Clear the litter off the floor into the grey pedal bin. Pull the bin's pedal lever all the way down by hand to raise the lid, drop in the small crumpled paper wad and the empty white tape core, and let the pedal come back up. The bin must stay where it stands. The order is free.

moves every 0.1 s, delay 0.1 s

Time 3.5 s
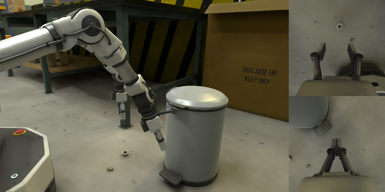C518 R522611430540591493516486402000e460502407 L472610501503600500524500403062e421500481

R517553522509501493500 L504555493501506496500
R515553520509501493500 L503553494501506496500
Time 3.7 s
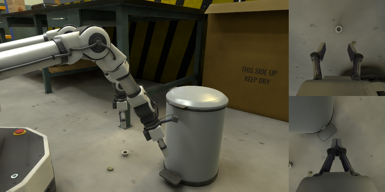C518 R526622435543590498515491402000e463513407 L473621500505600501520500402062e423509482

R513550517508500494500 L503550495501505497500
R510541513506500496500 L503541497500503497500
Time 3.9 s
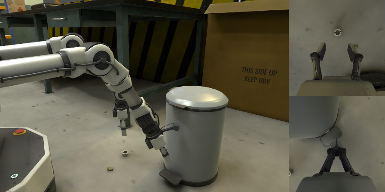C518 R528630438546589501514494401000e464520407 L474630499506600501517500401062e424514482

R508532509504500497500 L501531498500502498500
R505518505 L500517500
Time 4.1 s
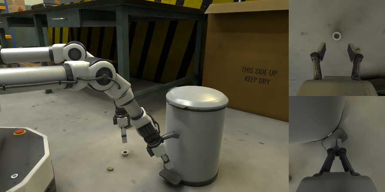C518 R530639440548587505514498401000e464530407 L475639498508600501514500401062e424522483

L500506500
R501499500
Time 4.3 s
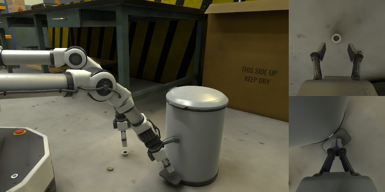C518 R531644442549587506514499401000e464537406 L475643498508600501513500401062e424526483

hold
hold
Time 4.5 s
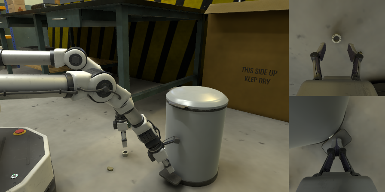C518 R531644442550587507514500401000e464537406 L475643498509600501513500401062e424526483

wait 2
R499498499 L500498500
hold
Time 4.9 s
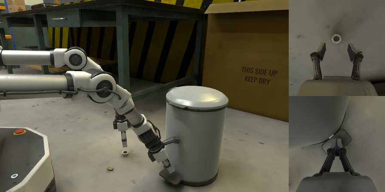C518 R531644442550586507514500401000e464537406 L475643498509600501513500401062e424526483

hold
hold
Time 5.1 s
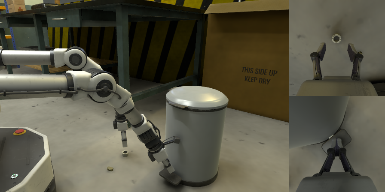C518 R531644442550586507514500401000e464536406 L475643498509600501513500401062e424526483

R497507500 L499509500
R496515500 L499519499
R496518499 L498525499
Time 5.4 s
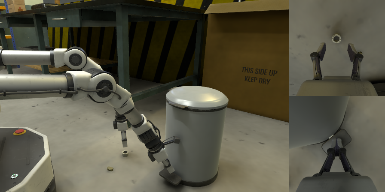C518 R531644442550586507514500401000e464537406 L475644498509600501513500401062e424527483

R498514499 L500522500
R499511500 L500520500
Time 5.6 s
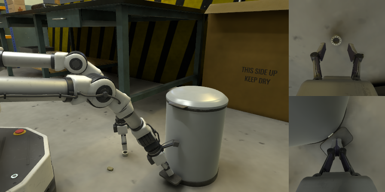C518 R530649442550587506514499401000e464541406 L475649498508600501513500401062e424532483

R499514500 L500520500
R499517499 L500518500
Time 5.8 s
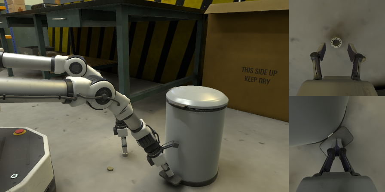C518 R530650442550586506514499401000e463544405 L475654497509600501513500401062e423539484

R499518499 L500515500
R499517499 L500512500
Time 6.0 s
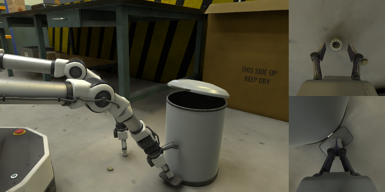C518 R530651442550586506514499401000e463545405 L475657498508600501513500401062e422542484

R499516499 L500509500
R499513499 L500505500
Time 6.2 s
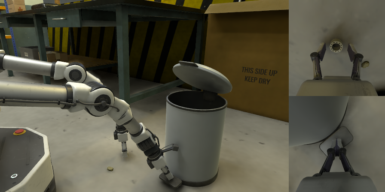C518 R531654442550586506514499401000e463549404 L475660498508600501513500401062e422546484

R499510499
hold
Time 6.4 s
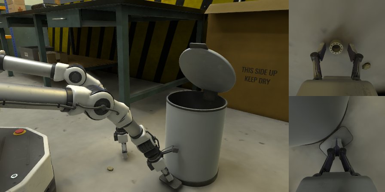C518 R531656442550586506514499401000e462552404 L475661498509600501513500401062e421546484

R499504499
hold
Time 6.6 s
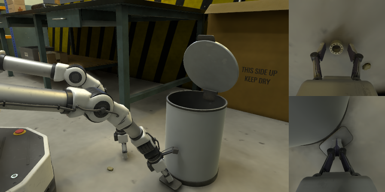C518 R531657442550586507514500401000e462552404 L475661498509600501513500401062e421546484

hold
L500499500500500500460
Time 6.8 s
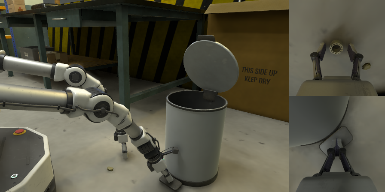C518 R531657442550586506514500401000e462552404 L475661498509600501513500401062e422546484

L500499500500500500460
L500500500500500500460
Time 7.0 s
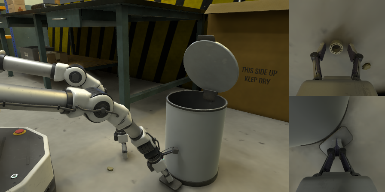C518 R531657442550586507514500401000e462552404 L475661498509600501513500401059e422546484

L499500500500500500460
L500497499
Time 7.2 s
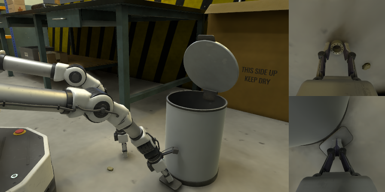C518 R531657442550586507514500401000e462552404 L475661498509600501513500401035e421546484

L503483499500500499500
L508466498499501498500
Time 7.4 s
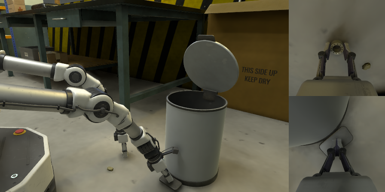C518 R531657442550586507514500401000e462552404 L475660497509600501513500401035e422544484

L514452497498503495500
L518446495497505494500
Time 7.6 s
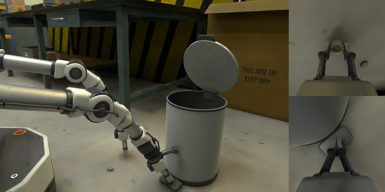C518 R531657442550586506514499401000e462552404 L476655497510599501513499401035e423540483

L523443494496506492500
L526443494496507490500
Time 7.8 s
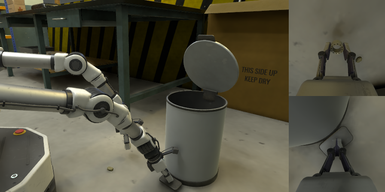C518 R531657442550586506514499401000e462552404 L480645496515599499510497401035e424530483

L527444494497507488500
L528444495498507487500
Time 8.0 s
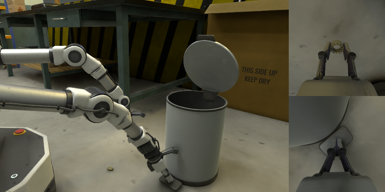C518 R531657442550586506514499401000e462552404 L485634495521598496505494400035e424521482

L528445496498507487500
L528445497498506487500
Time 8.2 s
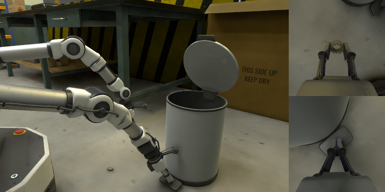C518 R531657442550586506514499401000e462552404 L492620494531595493499493400035e423509481

L527444497499506487500
L526443496499506487500
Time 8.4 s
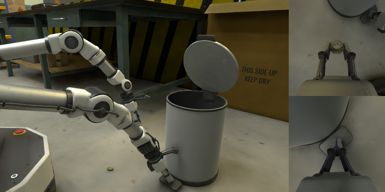C518 R531657442550586506514499401000e462552404 L496612494537593491495492400035e423506480

L524443496499505487500
L524443495498505487500
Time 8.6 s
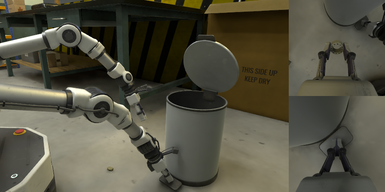C518 R531657442550586506514499401000e462552404 L502598493546588489489493401035e421497478

L524443494498505486500
L525444492498506486500
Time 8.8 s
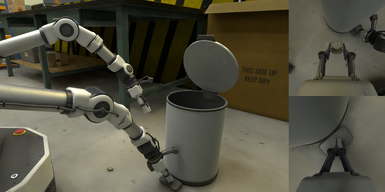C518 R531657442550586506514500401000e462552404 L507586492553583486485493401035e419492477

L527445488497506484500
L530449485497506483500
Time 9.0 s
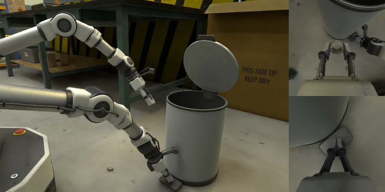C518 R531657442550586506514500401000e462552404 L511578491559579484482493402035e418490477

L536458481498506481500
L541467478498505480500
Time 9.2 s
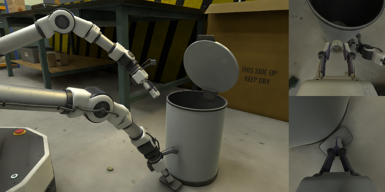C518 R531657442550586507514500401000e462552404 L516568488567572480478494403035e417487476

L545483476499504482500
L546497477499503485500
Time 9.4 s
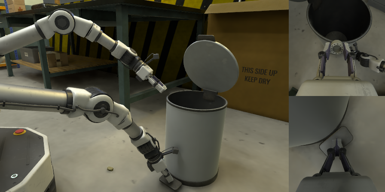C518 R531657442550586507514500401000e462552404 L524561484574563477473496404035e418489474

L540508482499502490500
L531512488499500493500
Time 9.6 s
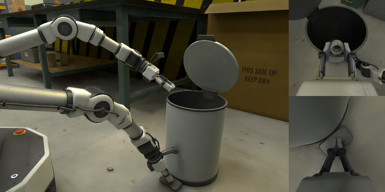C518 R531657442550586507514500401000e462552404 L536560478580553474470499405035e423501474

L517509494
hold
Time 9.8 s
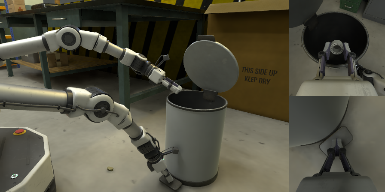C518 R531657442550586507514500401000e462552404 L541562476582550474470500405035e425508474

hold
hold
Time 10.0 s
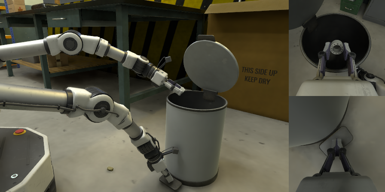C518 R531657442550586507514500401000e462552404 L542562476583550474470500405035e425509474

hold
hold
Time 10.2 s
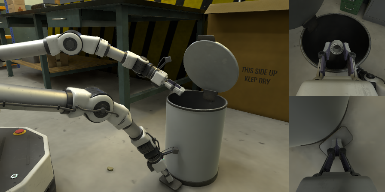C518 R531657442550586507514500401000e462552404 L542562476583550474470500404035e425509474

L498501500
L498502500
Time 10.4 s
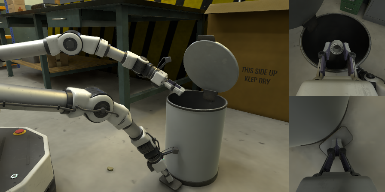C518 R531657442550586507514500401000e462552404 L542563476583550474470500404035e425509474

hold
hold
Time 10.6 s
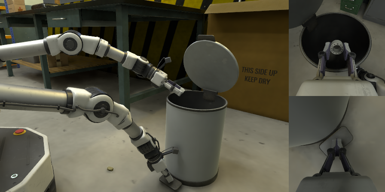C518 R531657442550586507514500401000e462552404 L542563476583550474470500404035e425509474

hold
L499499500500500500527
hold
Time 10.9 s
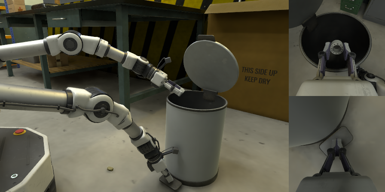C518 R531657442550586507514500401000e462552404 L542563476583550474470500404035e425509474

hold
hold
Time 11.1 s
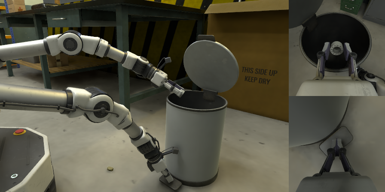C518 R531657442550586507514500401000e462552404 L542563476583550474470500404048e425509474

hold
hold
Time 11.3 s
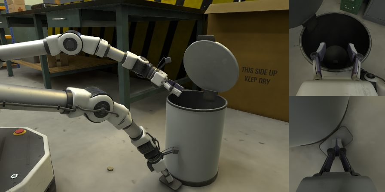C518 R531657442550586507514500401000e462552404 L542563476583550474470500404062e425509474

L494499500
L484496503500501501500
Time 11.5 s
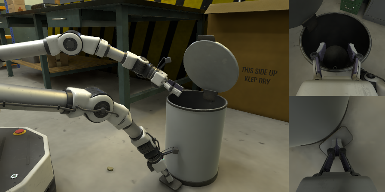C518 R531657442550586507514500401000e462552404 L542563476583550474470500404062e425509474

L471492505501502504500
L457490506502504507500
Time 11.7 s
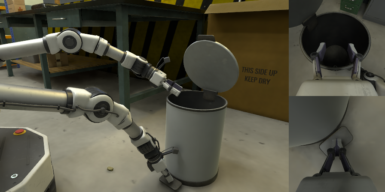C518 R531657442550586506514500401000e462552404 L540563477583550474470500405062e424505473

L449495505504506511500
L447506502505507515500
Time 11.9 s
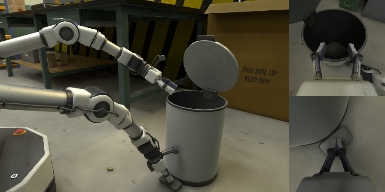C518 R531657442550586506514499401000e462552404 L532561478580553473468500405062e421495473

L451521499506507518500
L454534497506507518500
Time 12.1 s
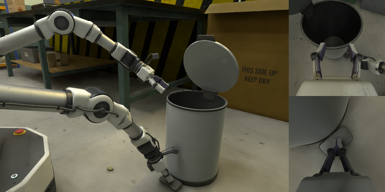C518 R531657442550586506514500401000e462552404 L519562478572563471463500407062e417485472

L457542496506507516500
L459547495506507514500
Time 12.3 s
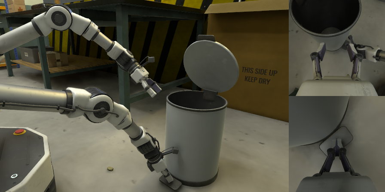C518 R531657442550586507514500401000e462552404 L513567478565570471460499408062e417484471

L460548495505507513500
L461548494505507513500
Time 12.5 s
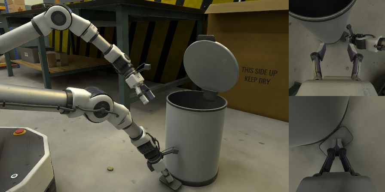C518 R531657442550586507514500401000e462552404 L505576477557577471457499410062e417484471

L462547494504506512500
L462547493505506511500
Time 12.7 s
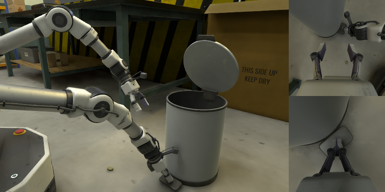C518 R531657442550586507514500401000e462552404 L496588476547583471452497413062e418487471

L462546493505507511500
L461545493505507511500
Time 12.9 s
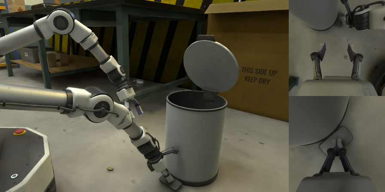C518 R531657442550586507514500401000e462552404 L488597475540587472448497414062e420490470

L461545494505507511500
L461545494505507510500
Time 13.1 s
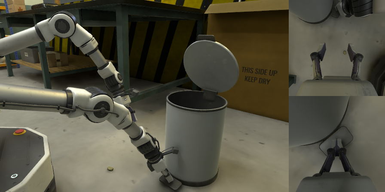C518 R531657442550586507514500401000e462552404 L483604474534590473445496416062e420492470

L461545494506507510500
L462545494506507510500
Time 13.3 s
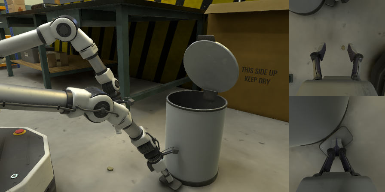C518 R531657442550586507514500401000e462552404 L475613472526593475442494419062e422496470

L465545494507508509500
L470545495506507508500
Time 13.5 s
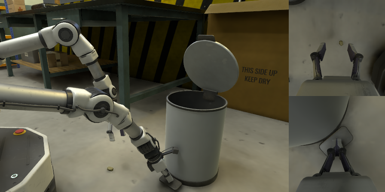C518 R531657442550586507514500401000e462552404 L466624471517596478437493422062e424503469

L477542495505506506500
L485537496503503504500
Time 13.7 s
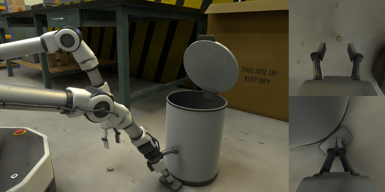C518 R531657442550586507514500401000e462552404 L461631470512597480434493425062e425506469

L492526496502502502500
L497512498
